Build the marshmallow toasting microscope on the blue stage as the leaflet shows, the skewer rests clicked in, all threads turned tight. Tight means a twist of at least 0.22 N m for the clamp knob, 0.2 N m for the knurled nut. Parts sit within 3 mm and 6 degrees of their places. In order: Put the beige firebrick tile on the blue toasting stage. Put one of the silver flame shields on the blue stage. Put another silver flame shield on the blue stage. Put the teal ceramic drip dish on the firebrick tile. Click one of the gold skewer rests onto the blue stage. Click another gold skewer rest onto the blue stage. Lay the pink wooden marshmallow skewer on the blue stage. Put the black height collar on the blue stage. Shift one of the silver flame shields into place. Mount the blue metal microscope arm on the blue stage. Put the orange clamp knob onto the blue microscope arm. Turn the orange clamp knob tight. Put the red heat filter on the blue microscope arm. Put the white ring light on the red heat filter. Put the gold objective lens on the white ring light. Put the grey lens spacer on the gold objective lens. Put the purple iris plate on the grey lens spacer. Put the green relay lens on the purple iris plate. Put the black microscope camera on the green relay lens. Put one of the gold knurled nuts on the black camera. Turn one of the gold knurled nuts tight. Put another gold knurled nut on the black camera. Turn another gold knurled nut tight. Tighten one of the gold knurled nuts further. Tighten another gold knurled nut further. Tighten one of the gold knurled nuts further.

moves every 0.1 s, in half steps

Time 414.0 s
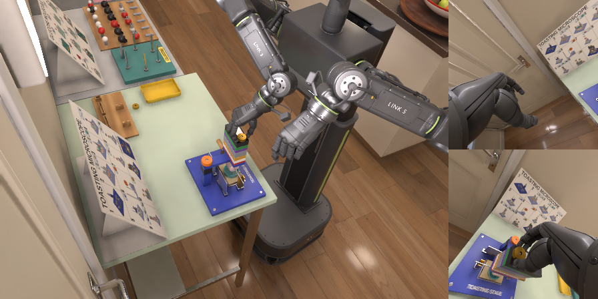C549 R527697431500600500403500476022t510520605i520555605m506555605r491536547l482535543e515619495 L547654381500600500584500554033t513492605i512430605m505463562r491466556l482467550e637636384

R501498503501396498500t500499500i500503500m500502500e448492564
R501498506500374500500t500497500i500504500m500504500
R500498507500364500500t501496499m500504500r500499503l500499503e423518589
R501498506498362499500t502498499i500502500
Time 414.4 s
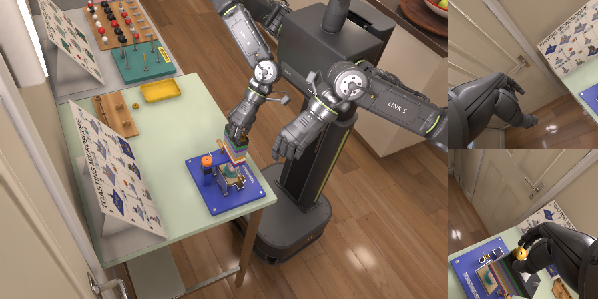C549 R527697431500600501439501421030t511517605i520559605m506560605r491535549l482534545e506619506 L547654382500600500584500554033t513492605i512430605m505463562r491466556l482467550e637636384

R501498506498362499500t502500500r501498504l501498503
R502498504499362497500i500501500r500499504l501499504
R501498503497362498500r500500504
R497496501497364498500t500501500
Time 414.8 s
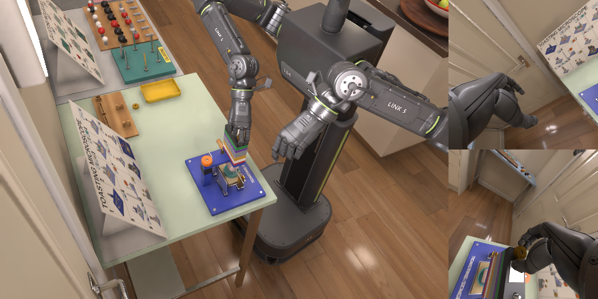C549 R528697432499600503509503400030t512517605i520560605m506560605r492534554l482533549e495626517 L547654381500600500584500554033t513492605i512430605m505463562r491466556l482468550e637636384

R497496501495366497500r500500502l500500501
R497498501496366495500l500500501
R499498502497362493500e475626461
R501498503499360494500e500598432
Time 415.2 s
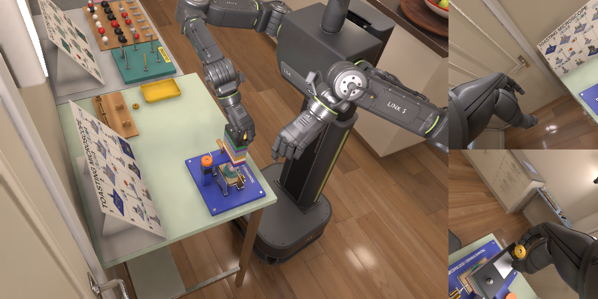C549 R527697432498600501573503432030t512518605i520560605m506560605r492534555l482533550e487646517 L547654382500600500584500554033t513492605i512430605m505463562r491466556l482467550e637636384

R505498503499382494500e513562435
R507498504499422494500
hold
R502498504
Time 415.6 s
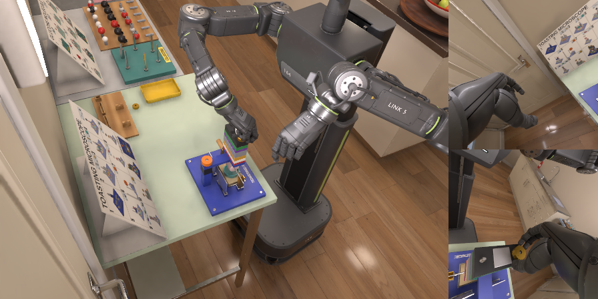C549 R527697431500600500595500468030t512518605i520560605m506560605r492534555l482533550e489654509 L547654381500600500584500554033t513492605i512430605m505463562r491466556l482467550e637636384

hold
hold
hold
Rt500506500i500496500m500495500
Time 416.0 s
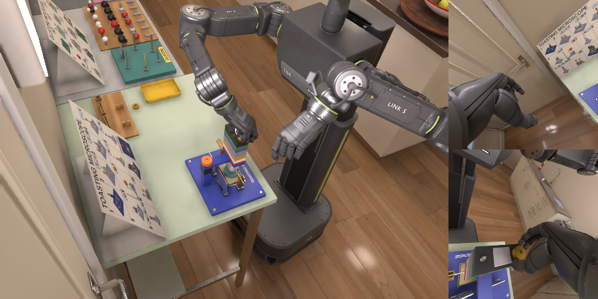C549 R527697431500600500595500469029t512518605i520560605m506560605r492534555l482533550e489654508 L547654381500600500584500554033t513492605i512430605m505463562r491466556l482467550e637636384

hold
R501498506500502500500t500505500i500496500m500495500
Rt500500499i500496501m500495500
Ri500498501m500499500
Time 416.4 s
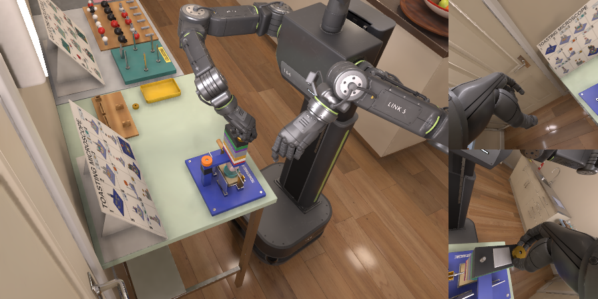C549 R527697432500600501595500469022t512521604i520556606m506555606r492534555l482533550e489654508 L547654381500600500584500554033t513492605i512430605m505463562r491466556l482467550e637636384

R501500506500508500500t501507498i499499499m500497498
R500500504500544500500t502513497i499497498m499495497r500500498l500500498e491480530
R500500504499584502500t502517496i499495498m499493497l501500498
R500498504499616502500r500500497e494420565
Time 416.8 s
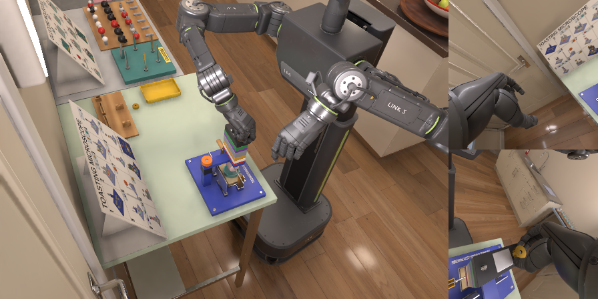C549 R527697432499600501583502445019t512524604i520556605m505555605r492534553l482533548e488651512 L547654381500600500584500554033t513492605i512430605m505463562r491466556l482467550e637636384

R501498506497628501500t502514496i499494498l501501498
R502498504497630498500i499493498r500500498e540360534
R502498504497628498500r500500498l500500498
R502498504497624498500e583358488
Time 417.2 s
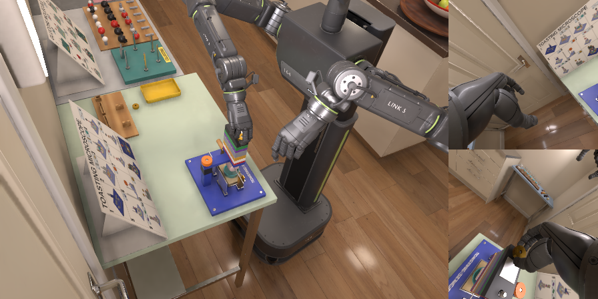C549 R527697432499600501527502404019t512524604i520556605m505555605r492534551l482533546e492631518 L547654382500600500584500554033t513492605i512430605m505463562r491466556l482467550e637636384

R502498504498622499500r500500498l500500498e575400471
R502498504498622499500e558444461
R501498503497628501500r500500498l500501498e547474444
R501498503496634502500
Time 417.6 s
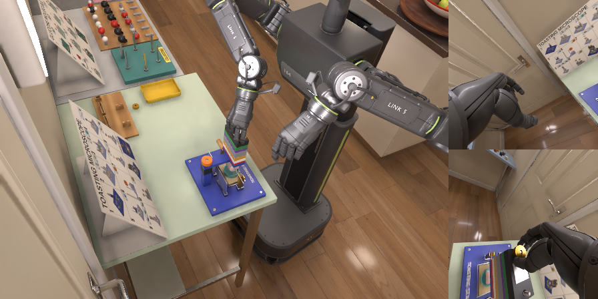C549 R527697432501600502461502408019t512524604i520556605m505555605r492534549l482534544e502618513 L547654381500600500584500554033t513492605i512430605m505463562r491466556l482467550e637636384

R501498503498638503500
R502498501498638503500r500501499l500501499
R500498500500638504500e559516407
R501498503500616504500
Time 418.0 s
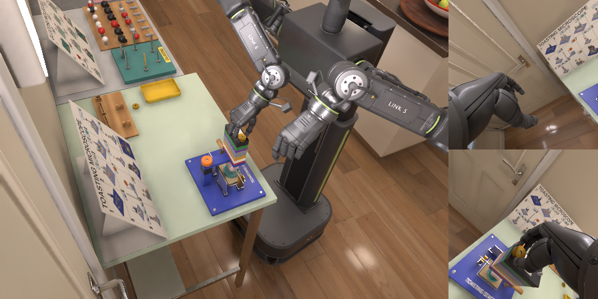C549 R527697432501600500409501459019t512523604i520555605m505554605r492535548l482535543e512617501 L547654382500600500584500554033t513492605i512430605m505463562r491466556l482468550e637636384

R501498503501576503500
Ri499495499r499501499
hold
hold
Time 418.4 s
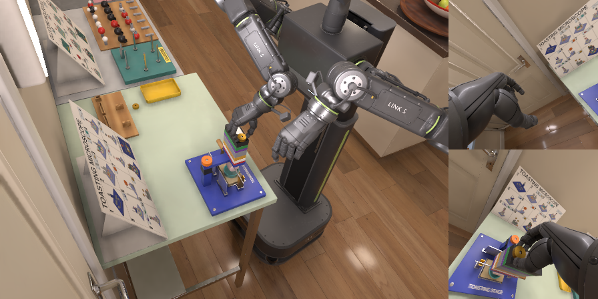C549 R527697432500600500402500482019t512523604i520555605m505554605r491535547l482535543e515619495 L547654382500600500584500554033t513492605i512430605m505463562r491466556l482467550e637636384

hold
hold
Rt501508498i500497499m500497499
R501496503502492501500t500501500i501500500m500499500
R500496500500456500500t500499500i500501500m500501500e481496523
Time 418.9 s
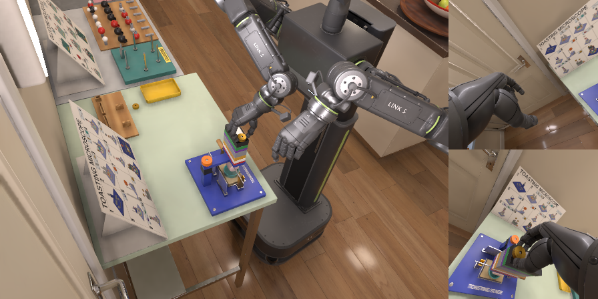C549 R527697432500600500402500480021t511522604i520556605m505555605r491535547l482535543e515619494 L547654381500600500584500554033t513492605i512430605m505463562r491466556l482468550e637636384

R502498501500416500500t500499500i499502500m500502500e466488550
R501498503500384500500t500498500i499503500m500503500
R501498506500370500500t500498500i500503500m500503500e431506584
R500498507500364500500
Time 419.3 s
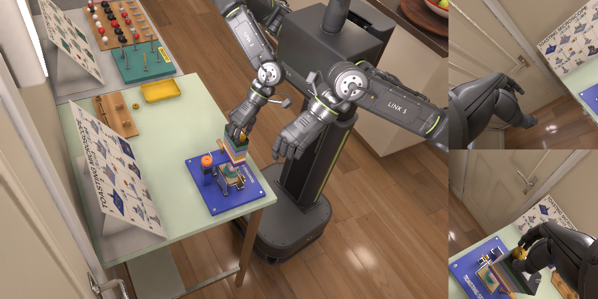C549 R527697431500600501430501429027t512519604i520559605m505558605r491535547l482535543e508618504 L547654382500600500584500554033t513492605i512430605m505463562r491466556l482467550e637636384

R501498506498362499500e422534586
R501500506498360499500i500501500m500502500r500500503l500500502
R501498503498362499500t501499500r500499503l500499503
R499498502497364498500r500499506l501498505
